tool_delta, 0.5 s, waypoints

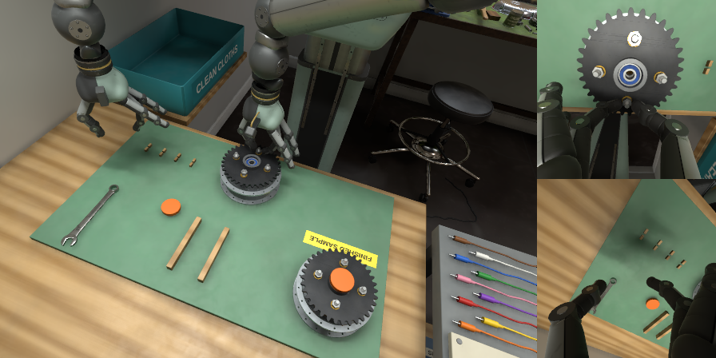R -293 481 534, 0 100 0, 94 0 35, 58, tips 0 -39 145, 23 103 129, 0 37 146, -23 101 131. L 31 523 548, 0 100 0, -93 0 37, 13, tips 0 16 144, 23 -91 138, 0 -14 145, -23 -89 139. Base. Camera 626, 8 76 65, 99 -10 0

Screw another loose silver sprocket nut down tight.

R500500500500500500501t500500500i500500500m500500500r500502498 L499500504500500384502t500501502i500489491m500499502r500486490 B500500500
